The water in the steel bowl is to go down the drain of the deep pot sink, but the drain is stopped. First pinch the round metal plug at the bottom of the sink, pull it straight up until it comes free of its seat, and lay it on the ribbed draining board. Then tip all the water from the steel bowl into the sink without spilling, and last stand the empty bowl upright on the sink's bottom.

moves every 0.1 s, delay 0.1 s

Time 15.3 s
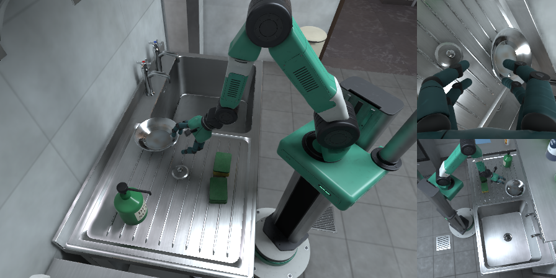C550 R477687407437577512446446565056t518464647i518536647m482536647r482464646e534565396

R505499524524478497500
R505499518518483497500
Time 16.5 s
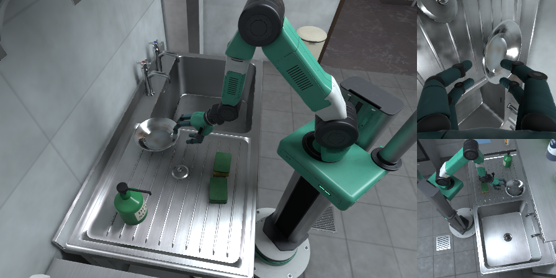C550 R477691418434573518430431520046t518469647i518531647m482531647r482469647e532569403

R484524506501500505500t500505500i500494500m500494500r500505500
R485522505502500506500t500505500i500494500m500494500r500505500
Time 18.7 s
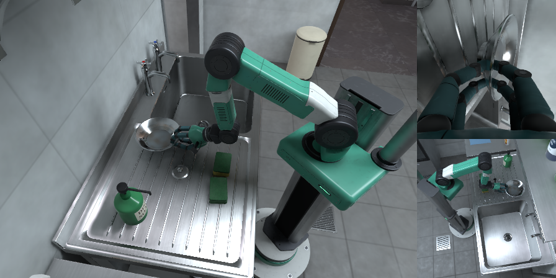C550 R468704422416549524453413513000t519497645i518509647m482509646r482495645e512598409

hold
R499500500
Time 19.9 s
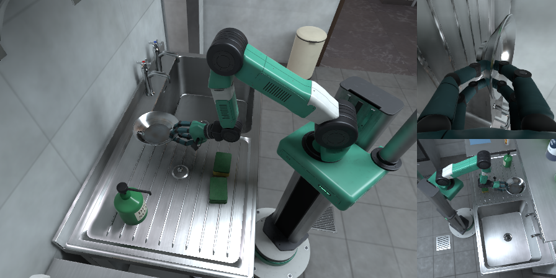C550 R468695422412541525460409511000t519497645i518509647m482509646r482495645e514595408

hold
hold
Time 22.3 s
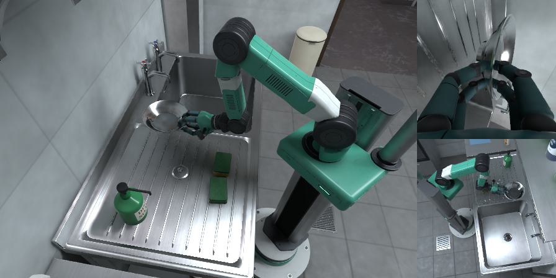C550 R477692435415541534462409515000t518497645i518509646m482509646r482495645e519591417

R530504546500511501500r500528483
R530508548500512501500
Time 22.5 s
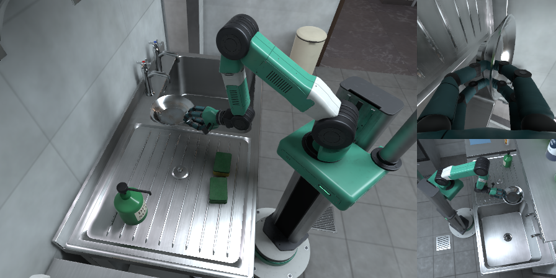C550 R483692443418541539463409518000t518497645i518509646m482509646r482495645e521592423

R527512548501511501500
R523515548501511501500
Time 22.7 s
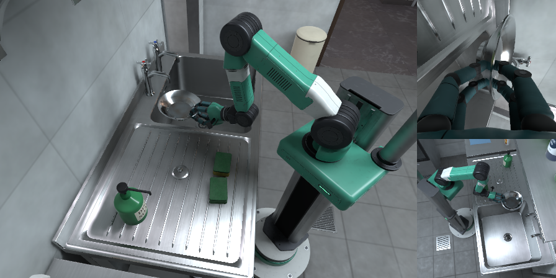C550 R489694453421541546465409521000t518497645i518509646m482509646r482495645e525594431

R519518547500510501500
R516522547500510500500
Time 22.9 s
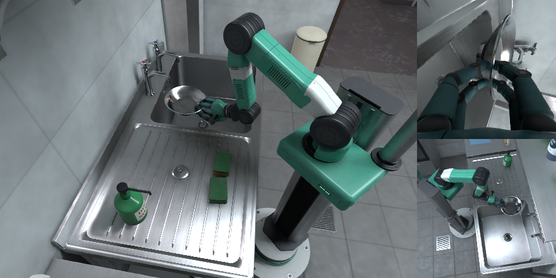C550 R493697462424540551467409523000t518497645i518509646m482509646r482495645e528597438

R512525548500510500500
R509527547501510500500
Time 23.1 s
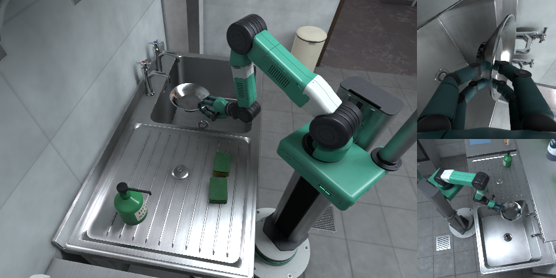C550 R496702472428541556468409525000t518497645i518509646m482509646r482495645e531601445

R506529547501509501500
R503530546501509501500t500519489i500465476
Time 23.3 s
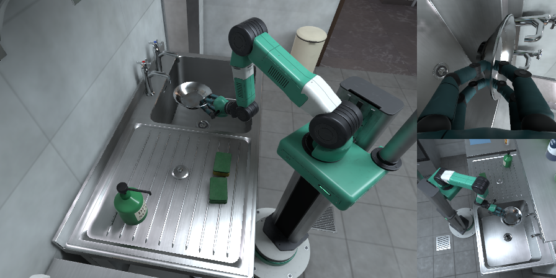C550 R498707481432541561470409527000t518497645i518509646m482509646r482495645e533605450

R500530546500508501500
R497531545500508500500
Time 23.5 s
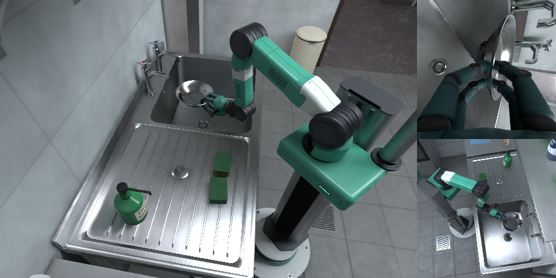C550 R498713491435540564472408529000t519496645i518509646m482509646r482495645e535611454

R496531545500508500500
R495531545500508500500
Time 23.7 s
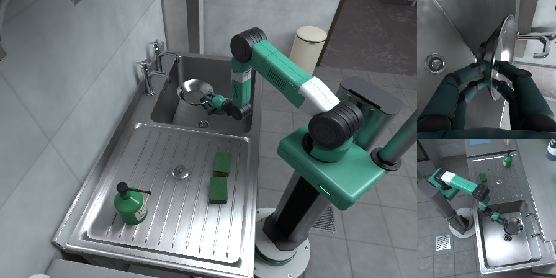C550 R498720500438541568473409530000t519496645i518509646m482509646r482495645e536617457

R495527542499508502500
R495524537497509504500
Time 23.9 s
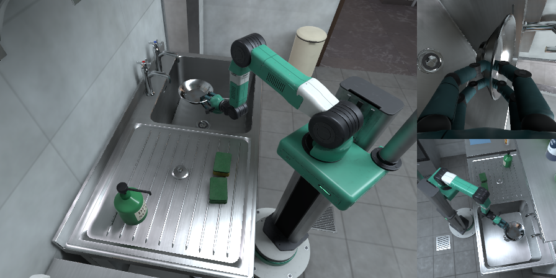C550 R497726509442541570475409532000t519496645i518509646m482509646r482495645e537623459

R496518528494509508500
R497513520491510512500
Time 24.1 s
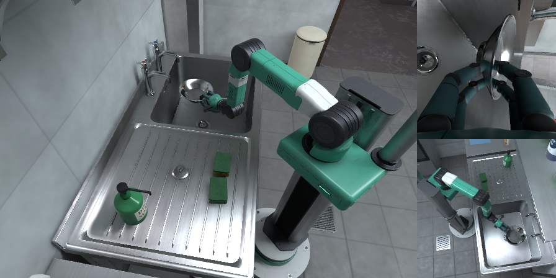C550 R496730516445541573480409536000t519496645i518509646m482509646r482495645e537629461

R498507511489510514500
R499504506488510514500
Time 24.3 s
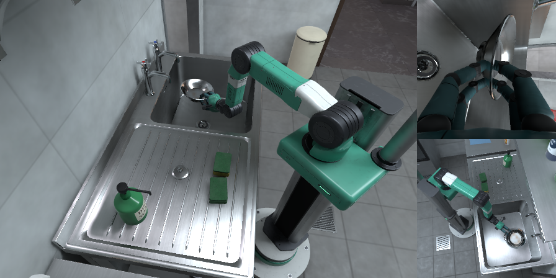C550 R496733519446541574490410543000t519496645i518509646m482508646r482495645e538632462

R500501502488509514500
R500500501488509515500
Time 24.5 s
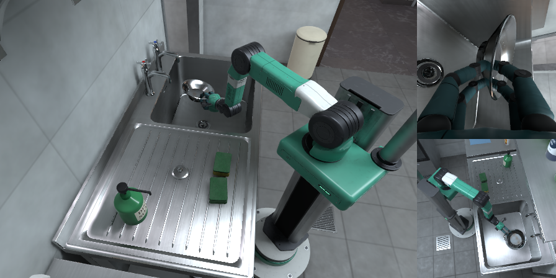C550 R496734520447543573501414551000t519496645i518509646m482508646r482495645e538633462

R500500500489509515500
R500501500489509514500
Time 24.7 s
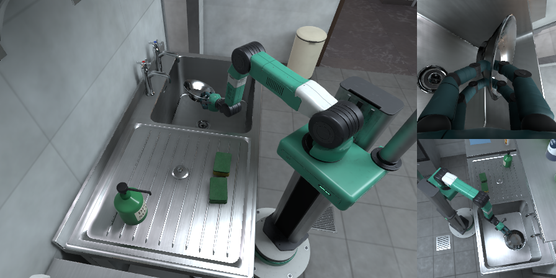C550 R496734520447544573513419558000t519497645i518509646m482508646r482495645e538632462

R500501499489509514500
R500500500489509514500
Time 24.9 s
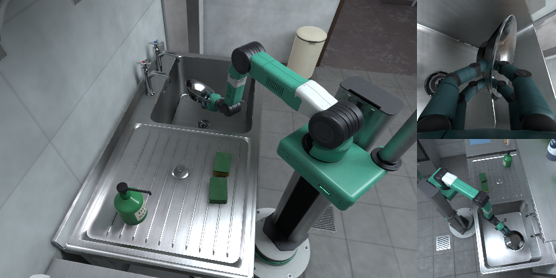C550 R496734520448545573524426563000t519497645i518509646m482508646r482495645e538632462

R500500499489509514500
R500501500489510514500
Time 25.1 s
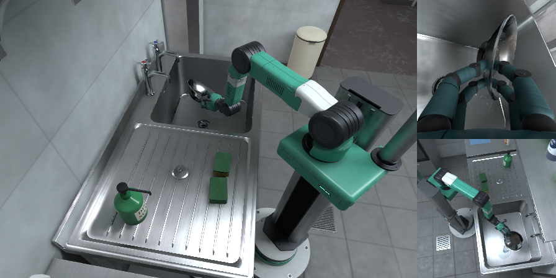C550 R496734520448545572534433566000t519496645i518509646m482508646r482495645e538632462

R500501500489510514500
R500501500489510514500
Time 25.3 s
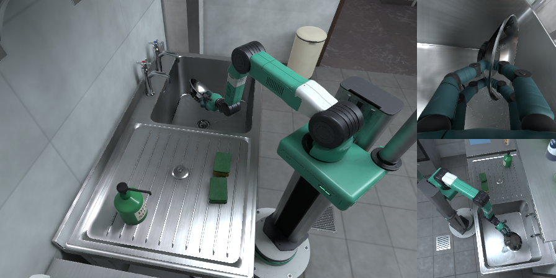C550 R496735520449546572545442568000t519496645i518509646m482508646r482495645e538632462

R500501500488509514500
R500501499488509514500
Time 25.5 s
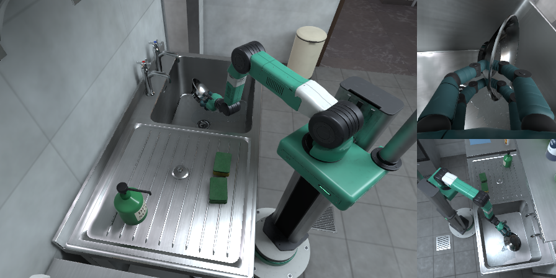C550 R496735520449547572555453569000t519496645i518509646m482508646r482495645e538632462

R500501500489510514500
R500501500489510514500
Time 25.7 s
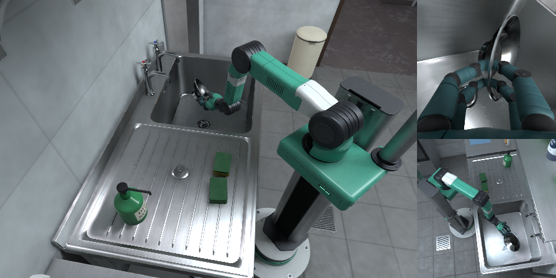C550 R496735520449548571563464569000t519496645i518509646m482508646r482495645e538631462

R500502500489510514500
R500501500488510514500
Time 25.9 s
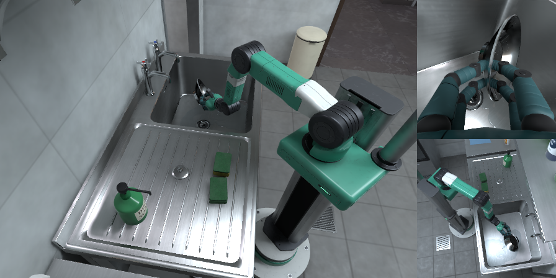C550 R496735520449548571570475567000t519496645i518509646m482508646r482495645e538631462

R500501500488510514500
R500501500489510513500
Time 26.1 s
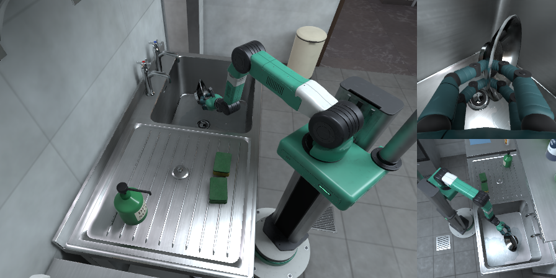C550 R496736520449549571577488563000t519496645i518509646m482508645r482495645e538631462

R501501500490510513500
R500501500490509512500
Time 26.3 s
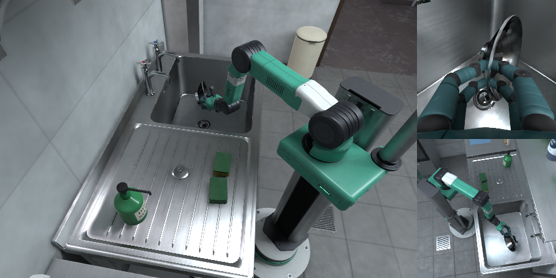C550 R496736520450550570581500558000t519496645i518509646m482508645r482495645e538631462

R500501500492507509500
R500500500495505506500
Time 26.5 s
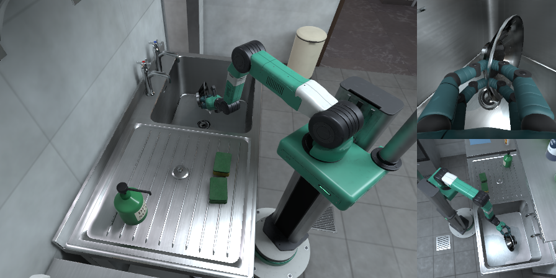C550 R496736520450551570584510553000t519496645i518509646m482508645r482495645e538631462

hold
hold
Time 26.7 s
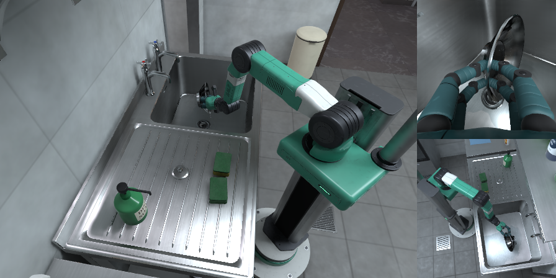C550 R496736520450551570585514550000t519496646i518509646m482507645r482495645e538631462

R500500500500500500500
hold
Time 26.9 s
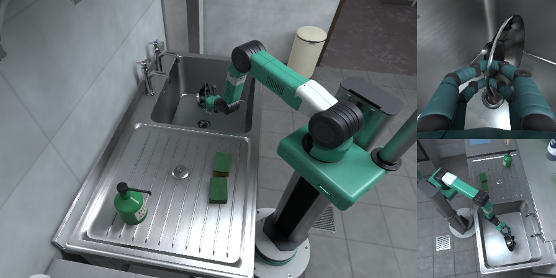C550 R496736520450551570585515550000t519496646i518509646m482507645r482495645e538631462

hold
R500500501502498497500
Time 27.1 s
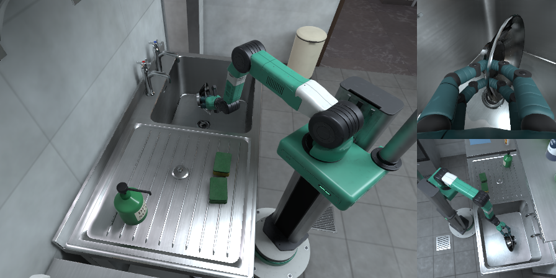C550 R496737520450552570585515550000t519496646i518509646m482507645r482495645e538631462

R500501503504495494500
R501502506508491488500
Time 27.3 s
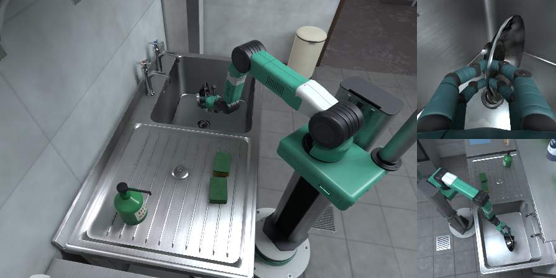C550 R496737520450552570585512551000t519496646i518509646m482507645r482495645e538631462

R502504509511487482500
R502506511514483477500
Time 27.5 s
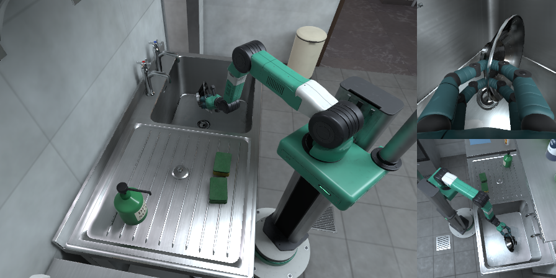C550 R496737522450552569582502557000t519496646i518509646m482507645r482495645e539631462

R502508513515481474500
R502510513516480473500
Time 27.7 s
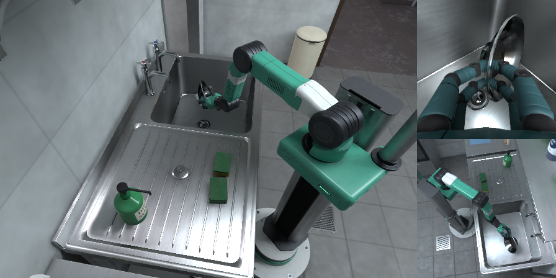C550 R496739524451554568573483566000t519496646i518509646m482507645r482495645e540632463

R502511513516479473500
R502513513516479473500
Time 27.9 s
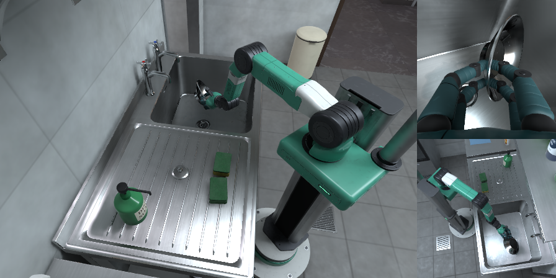C550 R497741527452556567559464572000t519496646i518509646m482507645r482495645e541634464

R503514513516479474500
R502517512516478474500t499520488i501465476m501469480r501528483
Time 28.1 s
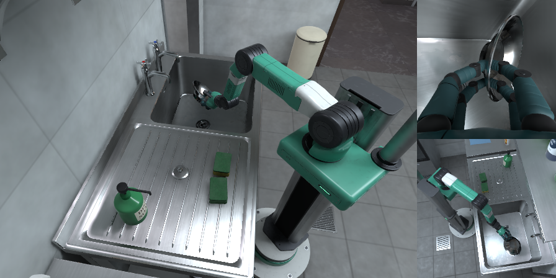C550 R497744529453558567540447575000t519496646i518509646m482507645r482495645e542636465

R502519511516477474500
R501521509516477473500
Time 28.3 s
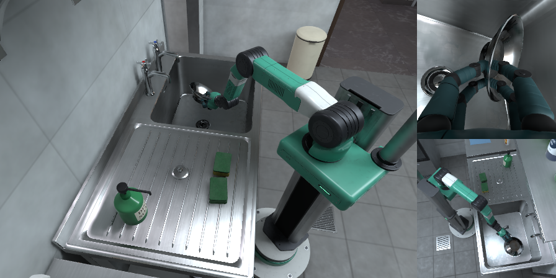C550 R498747531453559566519434573000t518496646i518509646m482508645r482495645e543639466

R502523508516478474500
R501527507514479476500
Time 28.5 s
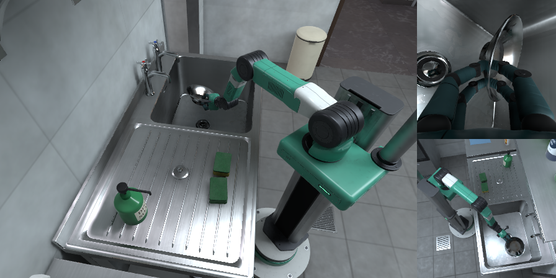C550 R498751533454561565495426567000t518496646i518509646m482508645r482495645e544643466

R502531505512481479500
R501533503508487486500
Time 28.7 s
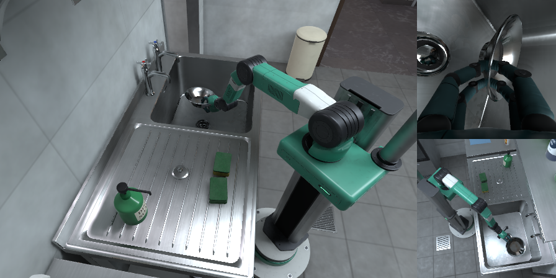C550 R498757535455562564474422558000t518496646i518509646m482508645r482495645e544648466

R500534501
R500530500
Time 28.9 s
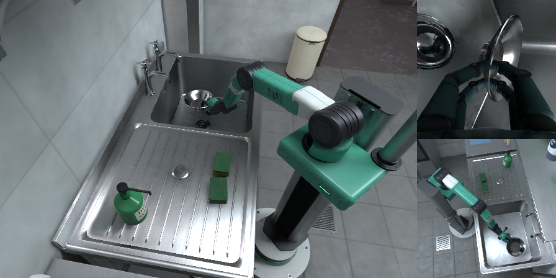C550 R498763535455563563463423552000t518496646i518509646m482508645r482495645e545655466

R500524499
R500516499
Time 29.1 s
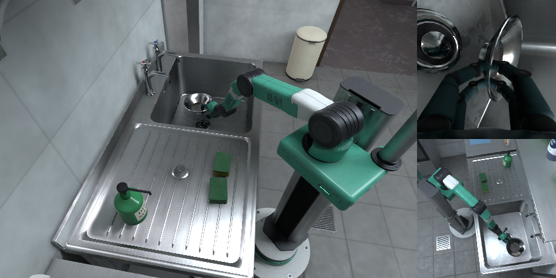C550 R498769535455563563463423551000t518496646i518509646m482508645r482495645e546662464

R500512499
hold
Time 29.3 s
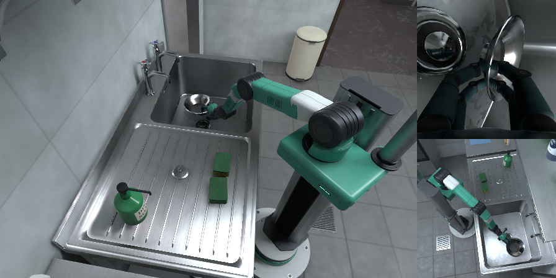C550 R498772535455563563463422551000t518496646i518509646m482508645r482495645e547666464

R500503500
hold
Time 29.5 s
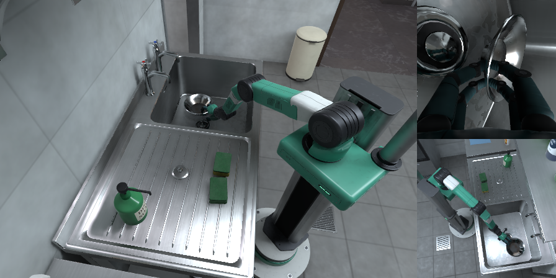C550 R498773535455563563463422551000t518496646i518508646m482508645r482495645e547668463

Ri501466477m501469480r501527484
hold
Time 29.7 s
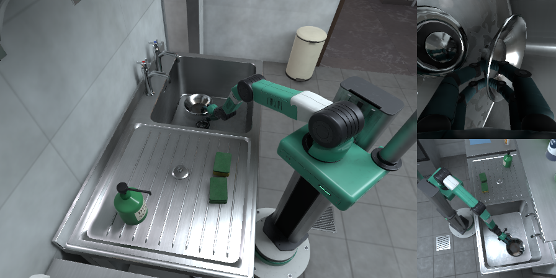C550 R498773535455563563463422551000t518496646i518509646m482508645r482495645e547668463

Rt500511494i500481490m500483491r500515493
Rt500499500i500499500m500499500r500501500
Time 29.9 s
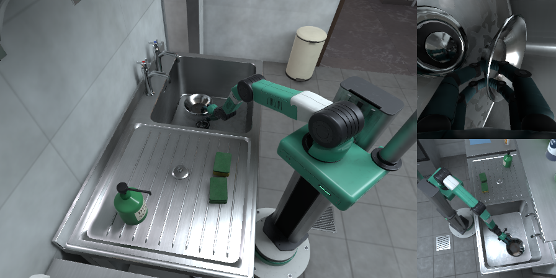C550 R498773535455563563463422551000t518496646i518509646m482508645r482495645e547668463

R500501500t500498500i500502500m500502500r500498500
Rt500496500i500504500m500503500r500496500
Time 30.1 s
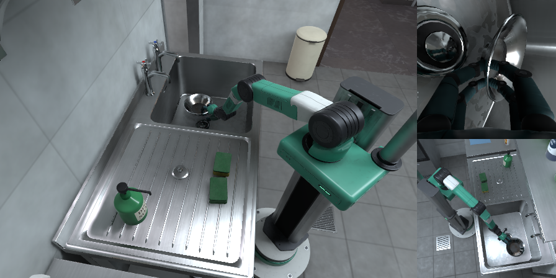C550 R498773535455563563463422551000t519494646i518510646m482509646r482494646e547668463

Rt500488500i500510500m500510500r500489500
Rt500476500i500524499m500525499r500476500
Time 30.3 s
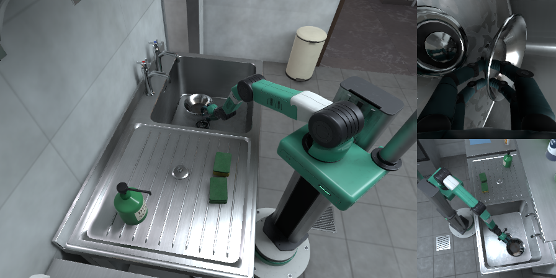C550 R498773535455563563463422551005t519492646i518512646m482511646r482492646e547668463

Rt500470501i500532500m500534500r500468501
Rt500473500m500526500r500472500
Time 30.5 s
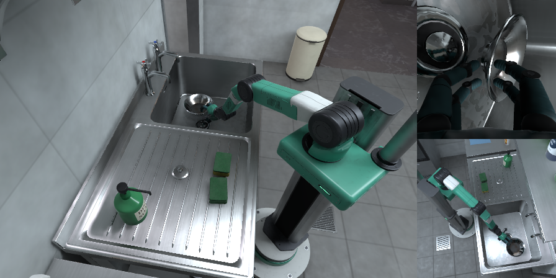C550 R498773535455563563463422551034t519476646i518526646m482525646r482478646e547669463

Rt500484500i500514500r500482500
Rm500505500
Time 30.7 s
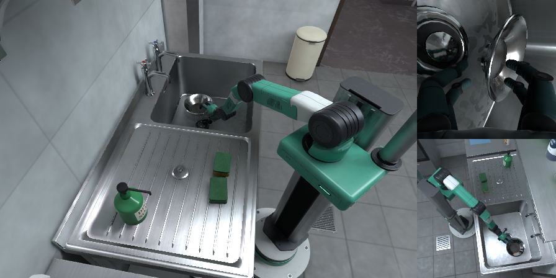C550 R498773535455563563463422551068t519459647i518543646m482543646r482460647e547669463

hold
Rt500498500
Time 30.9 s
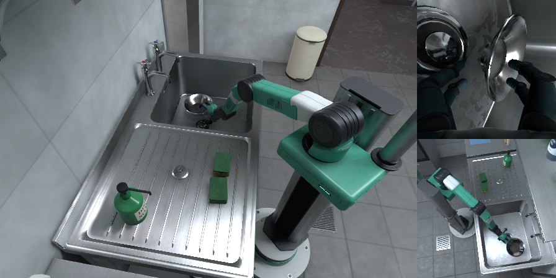C550 R498773535455563563463422551073t519456646i518545646m482545646r482455646e547668463

Rt500497500
R501500500
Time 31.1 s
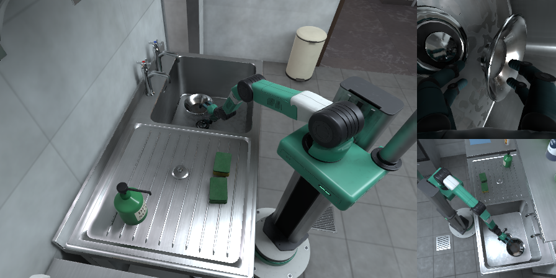C550 R498773535455563563463422551073t519456646i518545646m482545646r482455646e547668463

hold
R500499500t500497500
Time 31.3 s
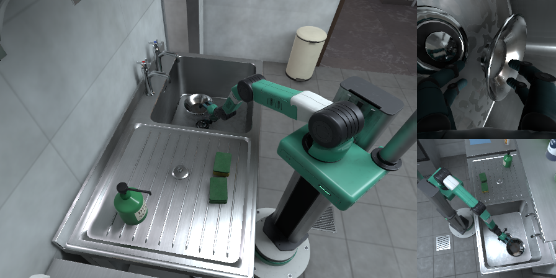C550 R498773535455563563463422551073t519456646i518545646m482545646r482455646e547668463

R501497499t500497500
R502492496499500499500t500497500
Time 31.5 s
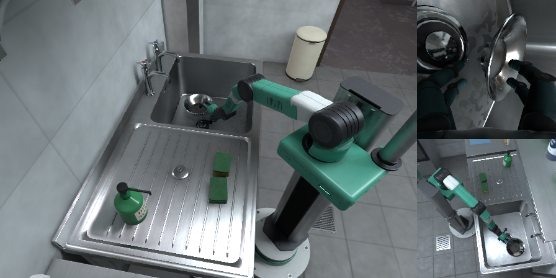C550 R498773535455563563463422551074t519455646i518545646m482545646r482455646e547668463

R505483493497500498500
R508472489495500496500t500501500
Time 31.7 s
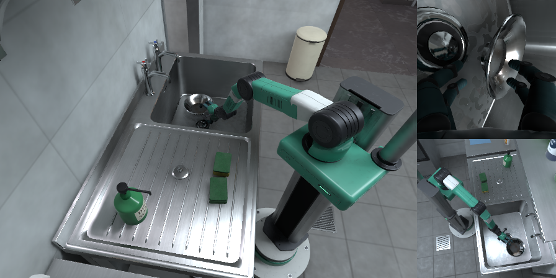C550 R499771534455564563463423552076t519453646i518545646m482545646r482455646e547666464

R510464487494500495500
R510457487494500496500
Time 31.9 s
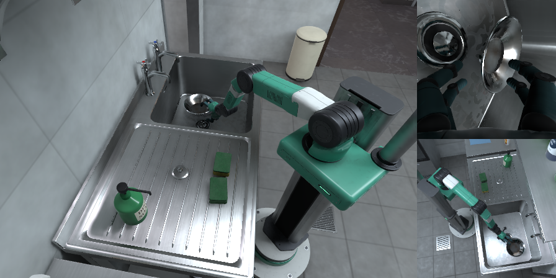C550 R501765532457567560461426555076t519453646i518545646m482545646r482455646e546658465

R508451491495500497500
R506446495496501498500
